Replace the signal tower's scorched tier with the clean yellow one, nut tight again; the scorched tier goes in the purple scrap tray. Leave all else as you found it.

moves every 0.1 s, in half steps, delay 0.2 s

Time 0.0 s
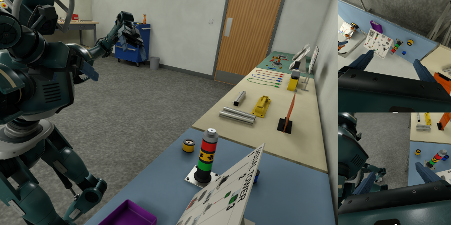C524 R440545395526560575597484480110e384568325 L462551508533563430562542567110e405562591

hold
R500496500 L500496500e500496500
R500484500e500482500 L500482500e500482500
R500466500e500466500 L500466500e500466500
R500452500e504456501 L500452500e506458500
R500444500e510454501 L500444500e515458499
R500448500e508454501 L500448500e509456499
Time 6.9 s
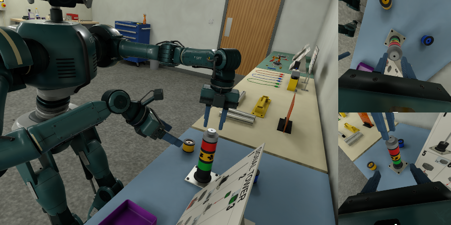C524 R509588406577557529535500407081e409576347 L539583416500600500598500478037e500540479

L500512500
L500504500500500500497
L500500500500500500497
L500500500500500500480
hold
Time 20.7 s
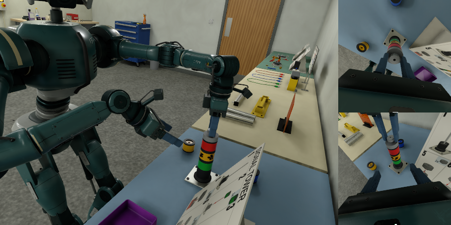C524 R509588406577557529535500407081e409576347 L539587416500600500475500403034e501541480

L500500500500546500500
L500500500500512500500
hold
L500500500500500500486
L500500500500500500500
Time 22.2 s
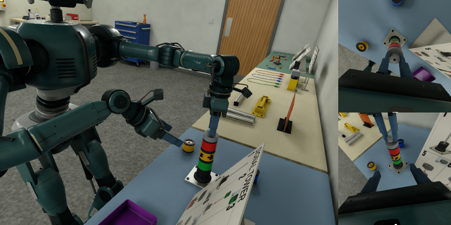C524 R509588406577557529536500407081e409576347 L539587416500600500498500400026e501542480

L500500500503386499500
L500500500503386499500
L500500500500386500500
L501500498500386500500
L501500498502386501500
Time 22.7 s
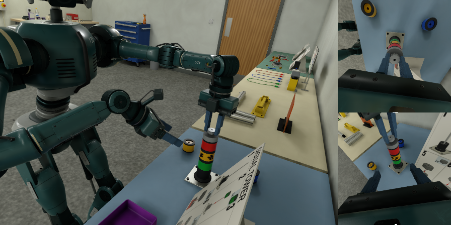C524 R509588406577557529535500407081e409576347 L539587416500600500585500447026e501542480

L501500498502386501500
L501500498500386500500
L501500498500386500500
L501500498501386498500
L501500498501386498500
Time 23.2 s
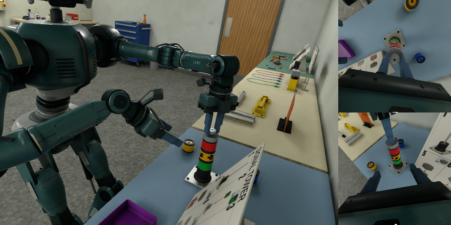C524 R509588406577557529535500407081e409576347 L539587416500600500588500547026e501543480

L503500499501386498500
L502500501501386498500
L502500501503386499500
L502500501502386501500
L500500500503386499500
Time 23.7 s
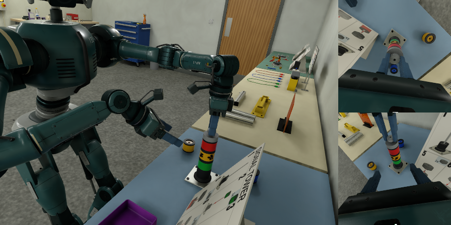C524 R509588406577557529535500407081e409576347 L539587416500600500504500600026e501543480

L502502501503386499500
Re500500500 L500502500502386501500e497510495
L500502500502386501500
L500502500502386501500
L500502500502386501500
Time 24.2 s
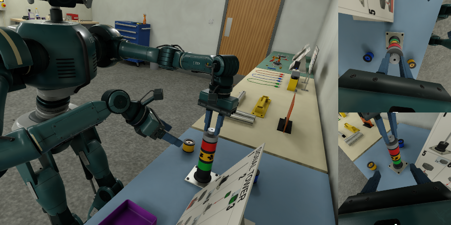C524 R509588406577557529535500407081e409576347 L539587416500600500411500545026e500545479

L500502500502412501500
L499502502500456500500
hold
hold
hold
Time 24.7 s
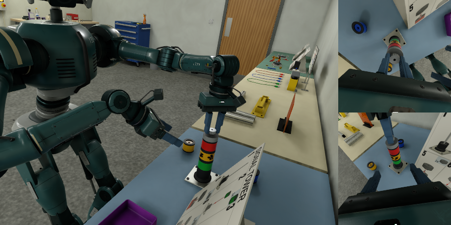C524 R509588406577557529535500407081e409576347 L539587416500600500403500476026e500545479

L500502500502500501510
L500502500502500501508
L500500500
hold
L500498500498526499500
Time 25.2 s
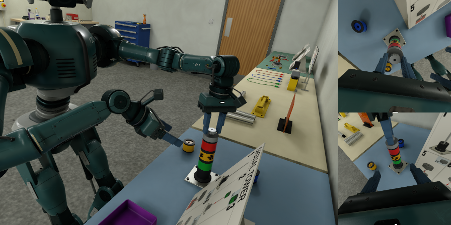C524 R509588406577557529535500407081e409576347 L539587416500600501403500475035e500545478

L500500500497570501500
L500500500499602502500
L500500500500612500500
L500498500500614500500
L500500500500614500500
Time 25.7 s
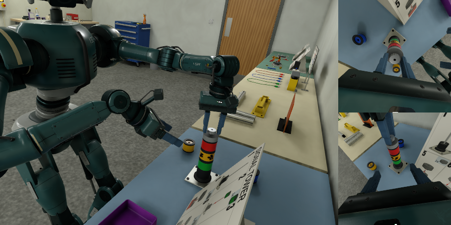C524 R509588406577557529535500407081e409576347 L539587416500600500402500518034e500545479

L500500500497612501500
L500500500497612501500
L502500501500614500500
L500500500500614500500
L501500498498614499500
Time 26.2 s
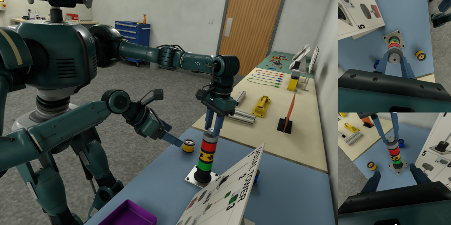C524 R509588406577557529535500407081e409576347 L539587416499600500465500594034e501544479

L500500500498612499500
L500500500500614500500
L500498500500614500500
L500500500499614502500
L500500500499614502500
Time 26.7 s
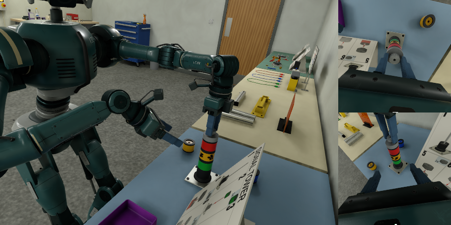C524 R509588406577557529535500407081e409576347 L539587416500600500564500577034e501543480

L500500500500614500500
L500500500498614499500
L502500501499612502500
L500500500499612502500
L498500499500614500500
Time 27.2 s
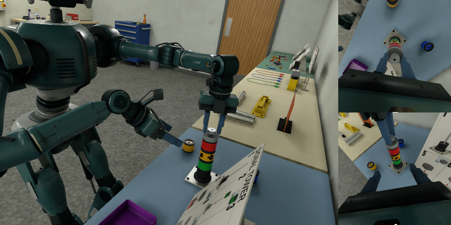C524 R509588406577557529535500407081e409576347 L539587416500600500597500474034e501542480

L500500500498614499500
L502500501500614500500
L500500500500614500500
L498500499499614502500
L500498500499612502500
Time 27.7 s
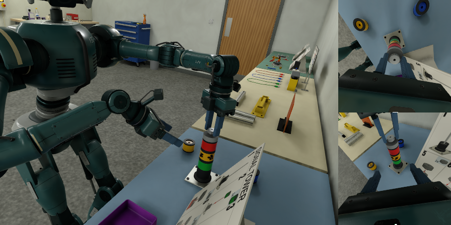C524 R509588406577557529535500407081e409576347 L539587416500600500536500407034e501541480

L500500500500612500500
L500500500500614500500
L500500500500590500500
L500500500500544500500
L500500500500512500500
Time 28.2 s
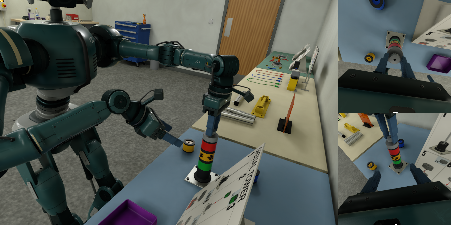C524 R509588406577557529535500407081e409576347 L539587416500600500438500422034e501541480

hold
L500500500500500500486
hold
hold
hold
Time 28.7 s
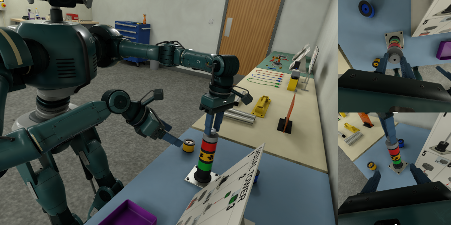C524 R509588406577557529535500407081e409576347 L539587416500600500423500436027e501540480

L500500500500476500500
L500500500500434500500
L500500500500404500490e500508500
L500500500500394500500
L500500500500394500500
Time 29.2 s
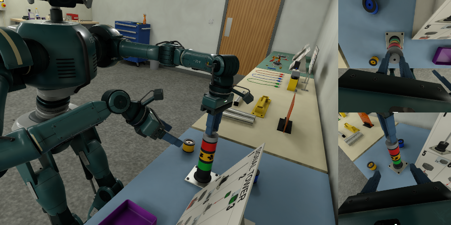C524 R509588406577557529535500407081e409576347 L539587416500600500439500421027e501540480

L500500500500394500500
L500500500502394501500
L500500500502394501500
L500500500503392499500
L500500500503392499500
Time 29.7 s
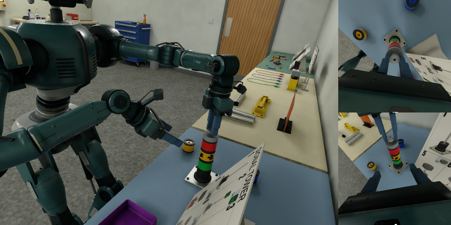C524 R509588406577557529535500407081e409576347 L539587416500600500531500405026e501542480

L500500500502392501500
L500500500500394500500
L500500500502394501500
L500500500502394501500
L500500500500394500500
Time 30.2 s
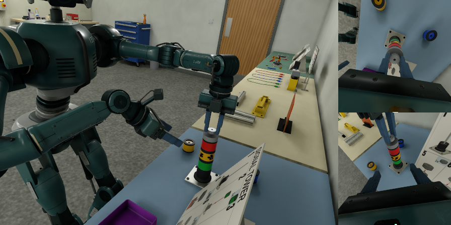C524 R509588406577557529535500407081e409576347 L539587416500600500596500473026e501542480

L500500500500392500500
L500500500502392501500
L500500500502392501500
L500500500503394499500e499510496
L500500500501394498500
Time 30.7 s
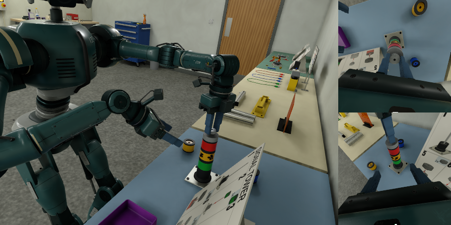C524 R509588406577557529535500407081e409576347 L539587416500600500576500565026e501542480

L500502500501394498500
L500502500503394499500
L500502500502392501500
L500502500502392501500
L500502500502392501500
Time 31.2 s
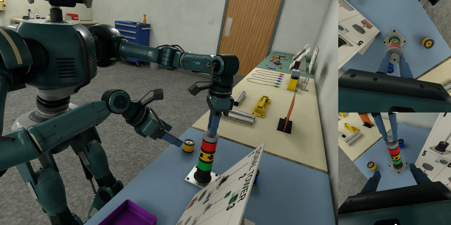C524 R509588406577557529535500407081e409576347 L539587416500600499490501599026e501544480

L500502500502394501500
L500502500502394501500
L500502500502394501500
L500502500502416501500
L500502500502458501500
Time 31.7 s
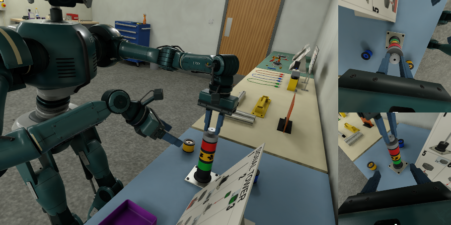C524 R509588406577557529535500407081e409576347 L539587416500600499412501547026e501545480

L500502500502488501500
hold
hold
L500502500499502502510
L500502500499502502507
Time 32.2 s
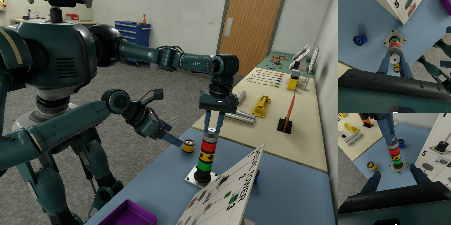C524 R509588406577557529535500407081e409576347 L539587416501600500400501510026e500545479

hold
L500498500502500501500
L500498500502522501500
L500500500500564500500
L500500500498596499500
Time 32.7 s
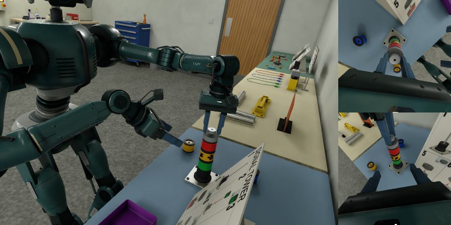C524 R509588406577557529535500407081e409576347 L539587416500600500401500510033e500545479

L500498500498606499500
L500500500500606500500
L500500500500606500500
L500500500499606502500
L500500500499606502500
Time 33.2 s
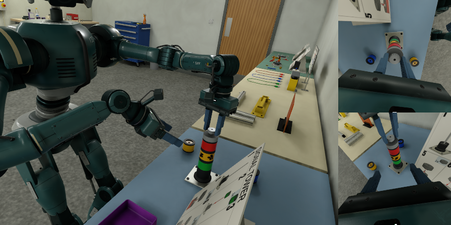C524 R509588406577557529535500407081e409576347 L539587416500600500437500578033e500544479

L500500500498606499500
L500500500498606499500
L502500501500606500500
L500500500500606500500
L500498500500606500500
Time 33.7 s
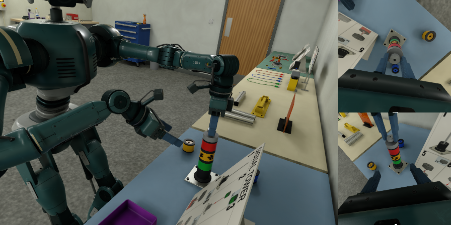C524 R509588406577557529535500407081e409576347 L539587416500600500529500596033e501543480

L500500500499604502500
L500500500499606502500
L500500500500606500500
L500500500498606499500
L500500500497606501500
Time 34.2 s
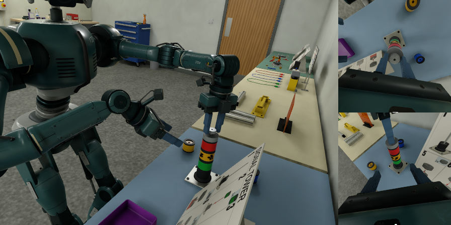C524 R509588406577557529535500407081e409576347 L539587416500600500595500530033e501542479

L502500501499606502500
L500500500500606500500
L499500497500606500500
L500500500500606500500
L500500500500606500500
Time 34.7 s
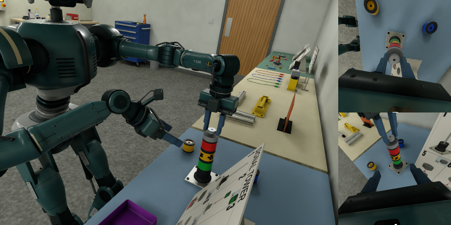C524 R509588406577557529535500407081e409576347 L539587416500600500578500438033e501541480

L502500501500606500500
L500500500499606502500
L500500500499606502500
L500500500500606500500
L500500500500604500500
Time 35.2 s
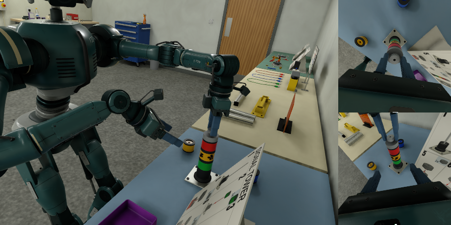C524 R509588406577557529535500407081e409576347 L539587416500600500483500401033e501541480

L500500500500582500500
L500500500500542500500
hold
hold
L500500500500500500486
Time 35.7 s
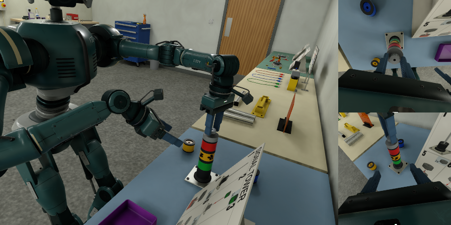C524 R509588406577557529535500407081e409576347 L539587416500600500426500433033e501540480

hold
hold
hold
L500500500500476500500e499506502
L500500500500434500500
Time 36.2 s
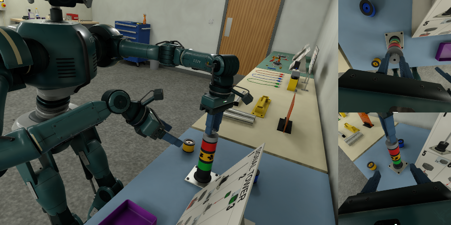C524 R509588406577557529535500407081e409576347 L539587416500600500426500433027e501540480

L500500500500406500490
L500500500500396500500
L500500500500394500500
L500500500500392500500
L500500500500394500500
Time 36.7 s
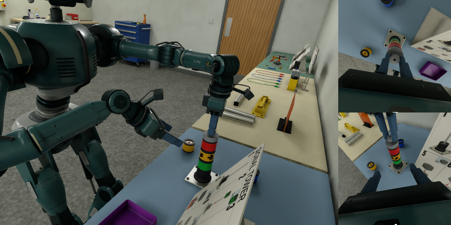C524 R509588406577557529535500407081e408576347 L539587416500600500485500401026e501541480

L500500500500394500500
L500500500500394500500
L500500500503394499500
L500500500503394499500
L500500500500394500500
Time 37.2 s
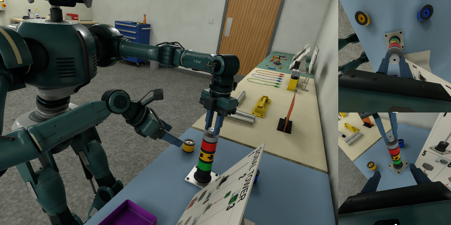C524 R509588406577557529535500407081e408576347 L539587416500600500573500432026e501541480

L501500498500394500500
L501500498500394500500
L501500498500394500500e499508496
L501500498500394500500
L501500498500394500500
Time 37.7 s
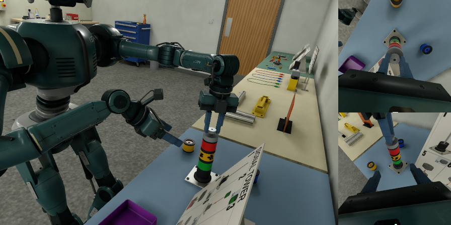C524 R509588406577557529535500407081e408576347 L539587416500600500599500513026e501542480

L501500498502394501500
L500500500503394499500
L500500500501392498500
L502500501501394498500
L502500501503394499500
